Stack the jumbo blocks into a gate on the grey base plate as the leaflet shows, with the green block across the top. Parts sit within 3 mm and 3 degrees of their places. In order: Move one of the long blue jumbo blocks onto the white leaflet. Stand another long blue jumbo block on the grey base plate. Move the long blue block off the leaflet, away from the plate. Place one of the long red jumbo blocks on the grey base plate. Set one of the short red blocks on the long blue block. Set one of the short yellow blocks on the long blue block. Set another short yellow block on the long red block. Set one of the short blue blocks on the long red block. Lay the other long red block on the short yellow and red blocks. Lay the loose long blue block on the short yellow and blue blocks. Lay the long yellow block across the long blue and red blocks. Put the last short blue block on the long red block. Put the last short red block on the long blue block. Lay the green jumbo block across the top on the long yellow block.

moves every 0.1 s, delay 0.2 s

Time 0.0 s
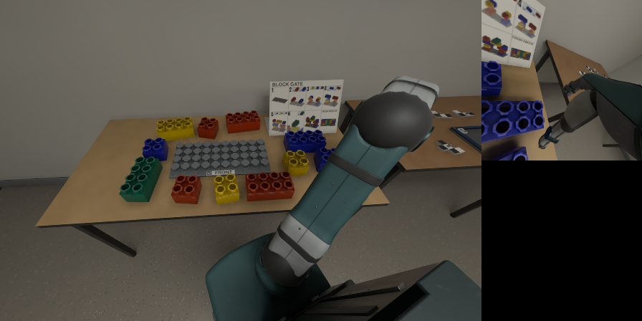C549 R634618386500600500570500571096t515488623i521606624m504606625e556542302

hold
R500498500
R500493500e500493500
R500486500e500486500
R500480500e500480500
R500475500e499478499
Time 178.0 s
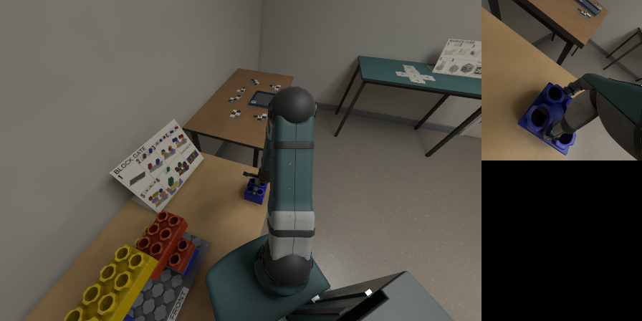C549 R520694373477596485531522592083t515499625i521598627m504597625e527553330

R467467482500487499500
R462467478499485498500
R461468475499484498500t499513501
R461468475499483498500
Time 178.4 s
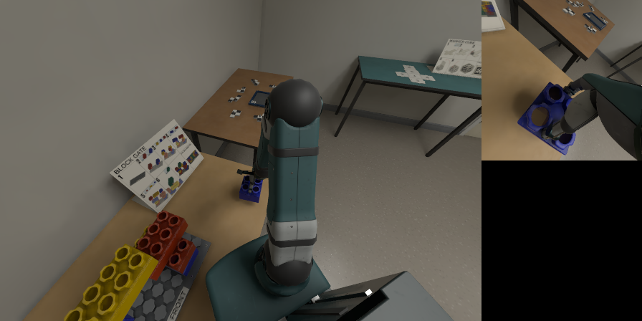C549 R512682368481597482520521596083t516499625i521598627m504597625e522543317

R459468476500483499500
R458468476500483499500
R456468477500482499500
R456468478499481498500
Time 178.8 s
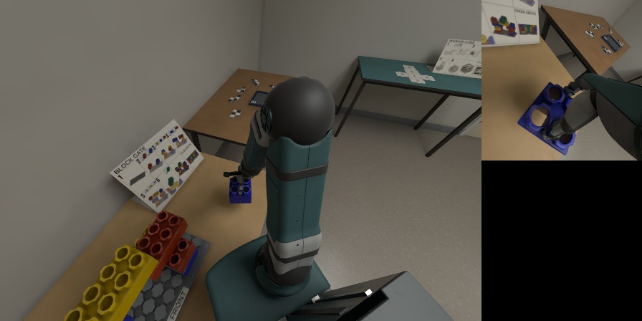C549 R497668359488597478497521598083t515499625i521597627m504597625e519535299

R456468477499481498500
R457468475500482499500
R458468472500482499500
R459468470500481499500
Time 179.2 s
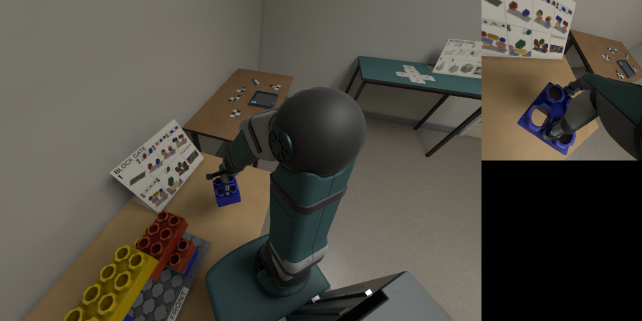C549 R481655350497597476472522593083t515499625i521597627m504597625e520532284

R461468469501481499500
R463469467500481499500
R463471465500481499500
R463476465500482499500
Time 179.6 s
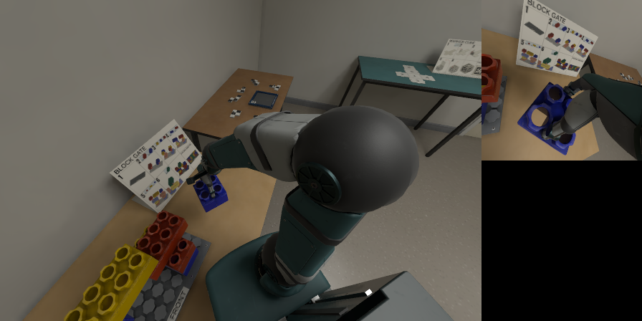C549 R466642339506597478449522583083t515499625i521597627m504597625e525531274

R461483467500482499500
R458490468501482499500
R455496468501481499500
R455498467501482499500
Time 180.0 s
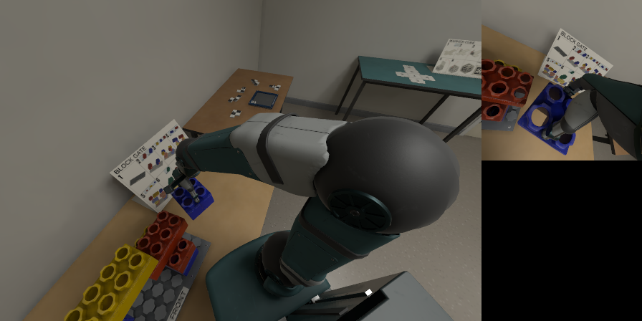C549 R452632326513597482429522567083t515499625i521597627m504597625e528531271

R458499468501483499500
R463500469501485499500
R471500474501488500500
R480500480501492500500
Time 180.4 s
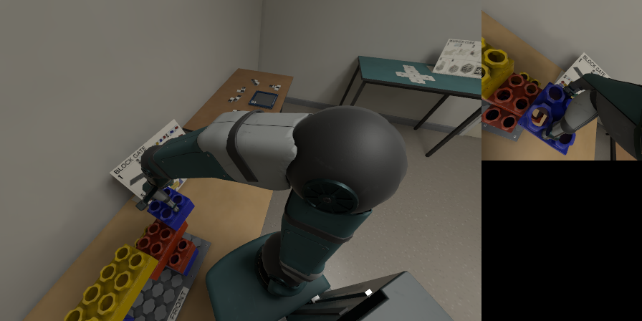C549 R438631316519597487416523549083t515499625i521597627m504597625e521531275

R488499488500496500500
hold
R498500497
R499500498500500501500
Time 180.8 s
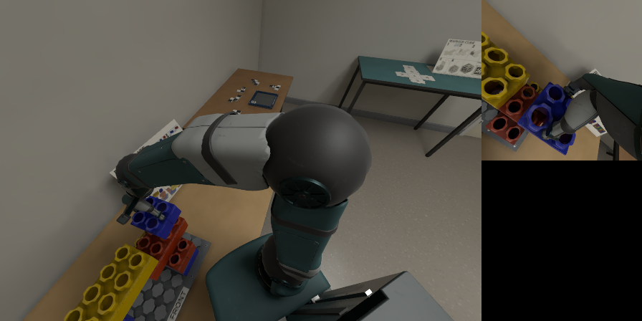C549 R427631307522597491409523536083t515499625i521597627m504597625e516532277

hold
hold
R500510500t498513501m501491500
R500519501
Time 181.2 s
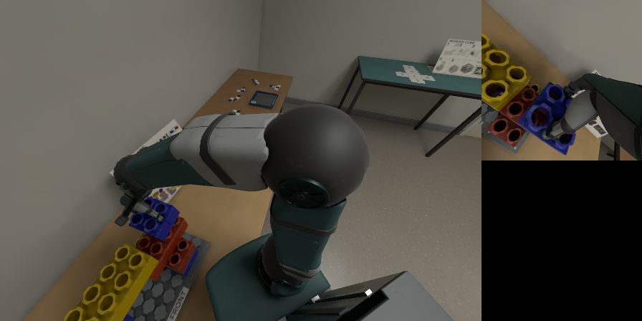C549 R426631306521597491409523535083t515499625i521597627m504597625e516532277

R500518501
R500512501
R500508500
R500508500
